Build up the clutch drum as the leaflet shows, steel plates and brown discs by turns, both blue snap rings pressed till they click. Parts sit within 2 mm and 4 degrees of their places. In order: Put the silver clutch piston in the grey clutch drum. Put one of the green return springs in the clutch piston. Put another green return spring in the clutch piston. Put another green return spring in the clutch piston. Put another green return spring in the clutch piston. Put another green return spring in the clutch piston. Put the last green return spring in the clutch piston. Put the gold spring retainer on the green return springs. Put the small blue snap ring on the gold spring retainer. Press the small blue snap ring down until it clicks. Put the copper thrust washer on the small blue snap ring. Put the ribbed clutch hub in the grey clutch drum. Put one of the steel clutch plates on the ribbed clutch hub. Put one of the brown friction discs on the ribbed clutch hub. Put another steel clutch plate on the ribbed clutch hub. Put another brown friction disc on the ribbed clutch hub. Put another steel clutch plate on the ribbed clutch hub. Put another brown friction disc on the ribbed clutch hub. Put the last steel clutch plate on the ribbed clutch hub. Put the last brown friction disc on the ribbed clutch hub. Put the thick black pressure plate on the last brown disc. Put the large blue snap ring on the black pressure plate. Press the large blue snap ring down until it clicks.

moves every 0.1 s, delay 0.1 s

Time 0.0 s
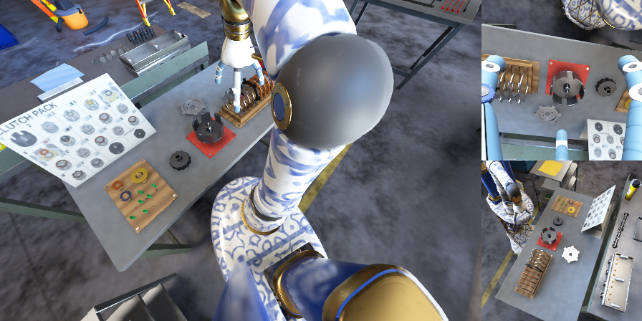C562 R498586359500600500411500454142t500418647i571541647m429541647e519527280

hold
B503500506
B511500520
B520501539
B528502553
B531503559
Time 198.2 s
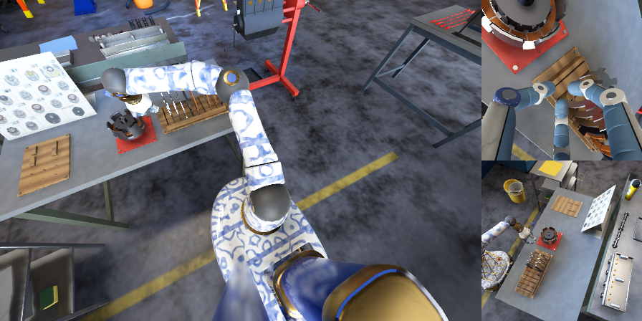C562 R399631382478586546565478573019t500482646i515509647m485508647e494577350

R532501526492524511500e528505509
R527502522493521509500e523503506
R520501516495515507500e517503504
R511500509498508504500
hold
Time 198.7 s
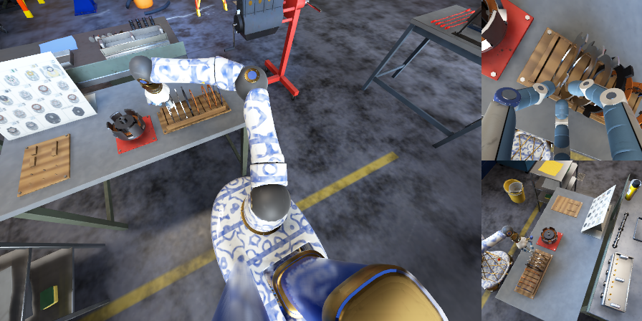C562 R413631393479588543589499546020t500482646i516509647m485509647e508578354

hold
R499500499500500500500
R500500500
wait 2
R496510506
R493519512
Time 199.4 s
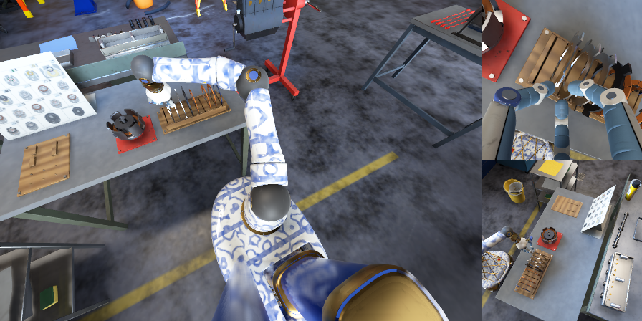C562 R414631394479587544589499545020t500482646i516509647m485509647e509578354

R493523514
R495519511501500500500
R498512506
hold
hold
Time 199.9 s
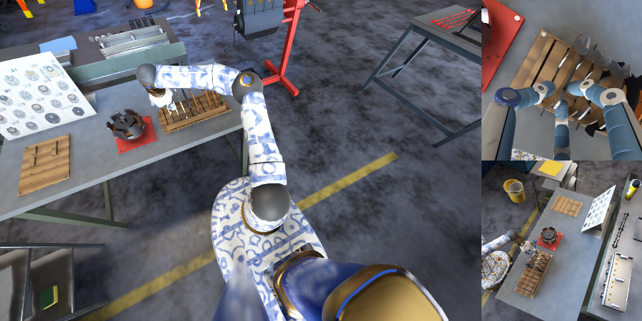C562 R411641399479587544589499545020t500482646i516509647m485509647e505583356

hold
Rt500503500i497498500m502498500
Rt500505500i495497500m504497500
hold
Rt500505500i495497500m505498500
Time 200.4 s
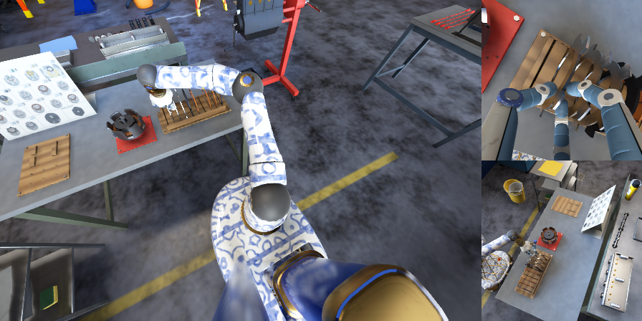C562 R411641399479587544589499545014t500485647i513507647m487507647e505583356

Rt500505500i495497500m505498500
Rt500505500i495497500m505498500
Rt500500499i494497499m505497500
Rt500502499i497498498m502498499
Rt500516491i481488486m518488487
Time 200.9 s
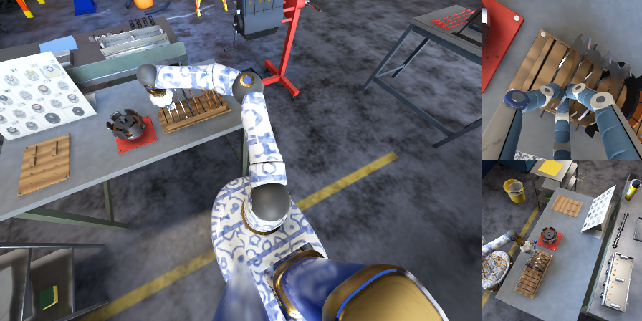C562 R411641399479587544589499545004t500488647i507505648m492505647e505583356

Rt500530480i468480468m533481468
Rt500537469i461476452m539477452
Rt500535471m538477454
hold
hold
R500490500
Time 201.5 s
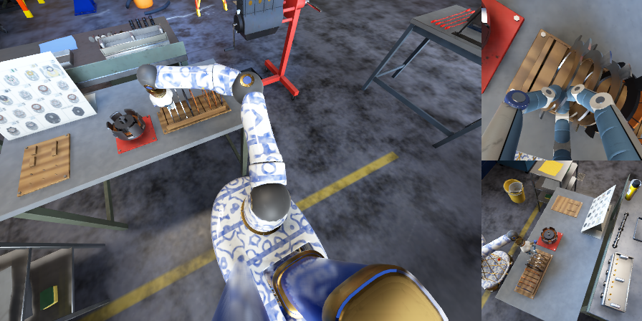C562 R411641399479587544589499545000t500492645i504504645m495504645e505583356

R500480499
R500476498
R499476498502498499500
R495477495506491496500e498491496
R491480490511484493500
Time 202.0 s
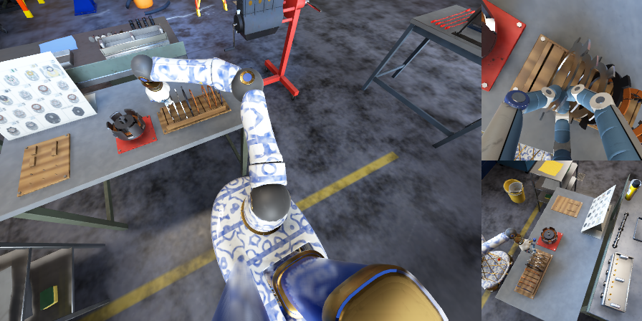C563 R411632399479587545589498546000t500492645i504504645m495504645e505579354

R485486485514480490500
R480490481515477488500
R476494480516476486500
R476497480516477486500
R475499479517478486500
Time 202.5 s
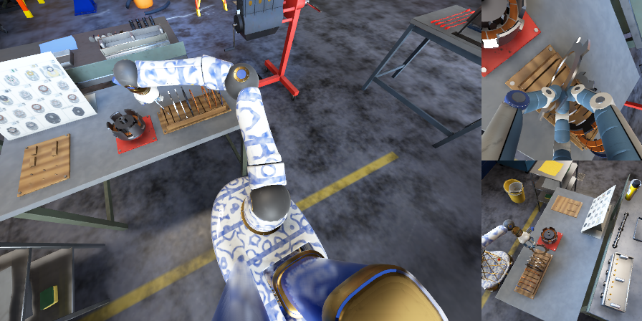C562 R402625391476579556563469571000t500492645i504504645m495504645e499574350

R475500479518478486500e480497491
R474502478521480486500e478498490
R473504479523483488500e475498488
R473506478526485490500e471499486
R473508479528488491500e469504485
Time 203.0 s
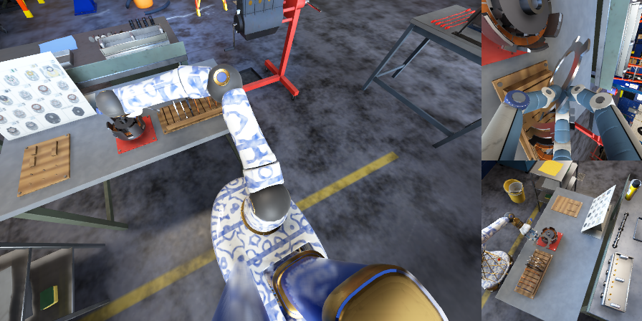C563 R388625381470563572522432569000t500492645i504504645m495504645e488572345

R473511481529490493500
R474513482530492495500i462476454
R475513483530493497500
R476513484529494497500
R481517487523496498500
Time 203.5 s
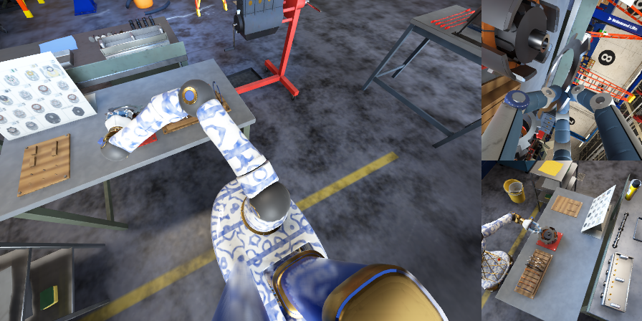C562 R373630371461524589502404527000t500492645i504504645m495504645e469578336

R487519491516497499500
R494513495508498499500
R499505498503499500500t500533473
hold
hold
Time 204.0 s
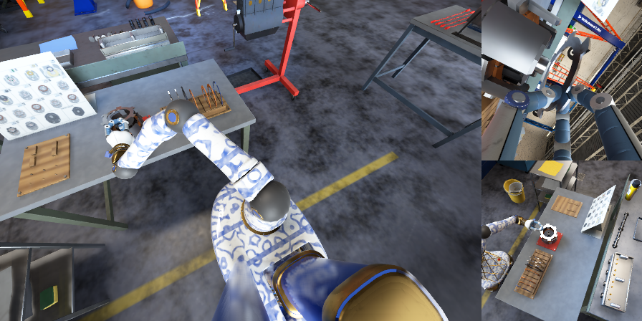C562 R367636367456502590499400501000t500492645i504505645m495504645e459587331

R500506502500499499500e502505504
R500512503501497498500
R500514503
R500513500
R500512499
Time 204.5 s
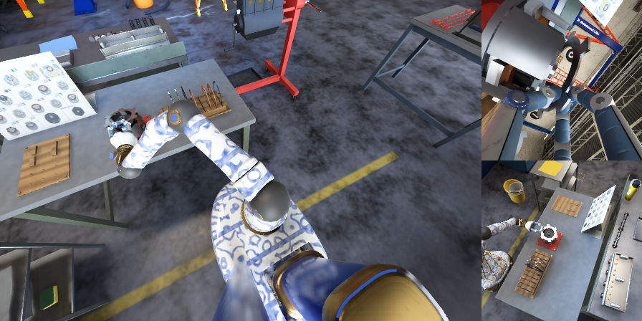C563 R367640368454502589497400501000t500492645i504505645m495504645e459589332

R500511500
R500506501
hold
R501500500
hold
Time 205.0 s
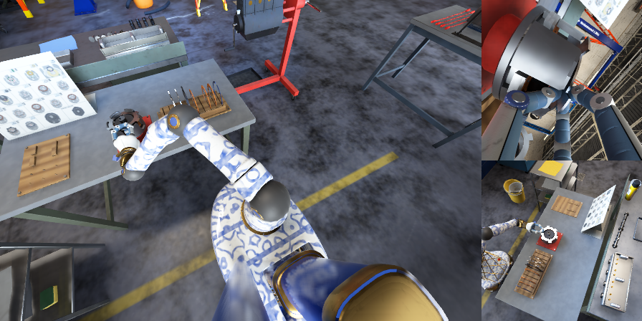C562 R367645368454502589497400501000t500492645i504505645m495504645e458592332

R500500500499500500500t500527481i468480468m531481469
R500499500495502499500t500510495i487492492m513492492
R500499499491503498500t500499500i500500501m500500501
R501501499488502496500t500499500i501500500m499500500
R501503499486500494500t500499499i501500499m499500499
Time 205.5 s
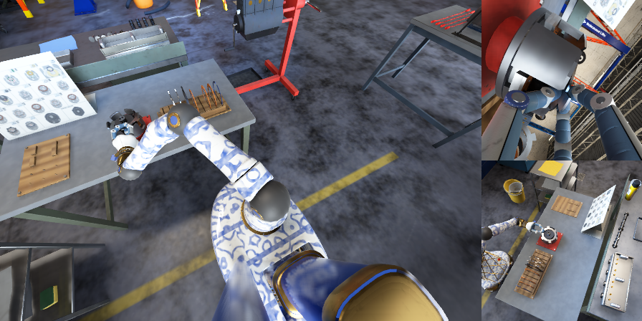C562 R367645368456509589496400508001t500491646i506505647m494506646e458591332

R502502497484500492500t500499499i501501498m498500498
R502500496483500492500t500495499i505503499m494502499e512487507
R502496494484500492500t500493500i507503500m493503500e512488507
R503494494485499493500t500492501i507503501
R503494491486499494500t500494501m496501501
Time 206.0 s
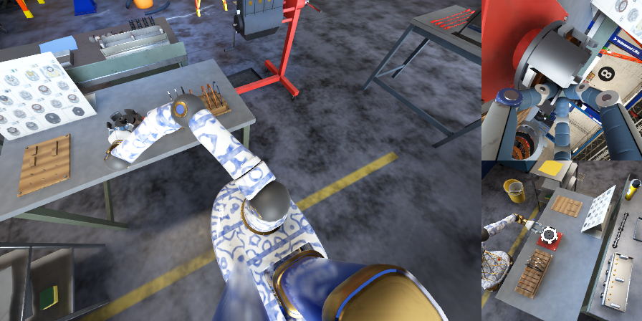C562 R368647366460539583483408535013t500483646i511508645m489508645e464585335

R504495490489500495500
R505494488493500497500
R506493489t500502500i501500500
R505495493t500504500
Rt500504500
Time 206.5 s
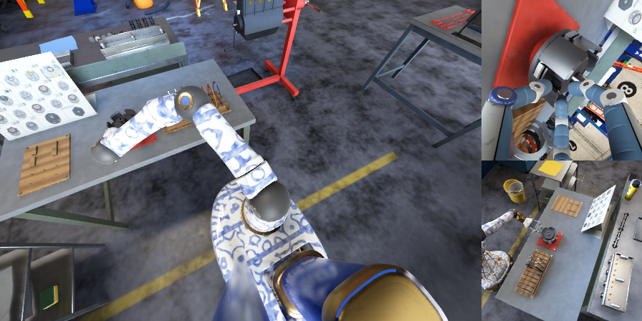C562 R370644360463555575476416549022t500478647i515509646m485508646e467579336

hold
hold
R503498499497504506500t500502500i498499500m501500500
R509495500494508513500t500506497i492495496m507496496
R522495506495510520500t500502500i499499500m501500500e520498515
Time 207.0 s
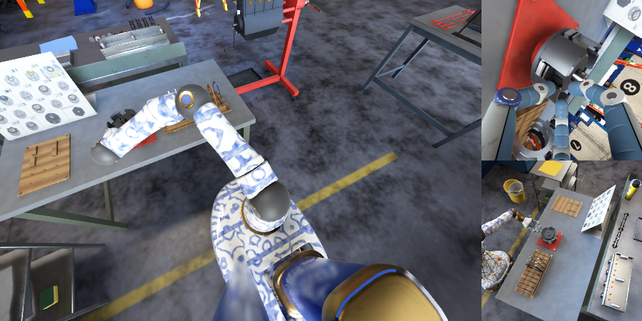C562 R372644360463555575483417552018t500483646i515509646m486508646e468579336

R535496513498511525500t500507497i492495496m508495496e531498522
R543498518500511528500t500513493i484491490m516491490e536500524
R547499520501511530500t500501500i498499500m501499500e536503523
R549500522500511530500t500493504i507504505m493504505e537507522
R550499524498512529500e539510522
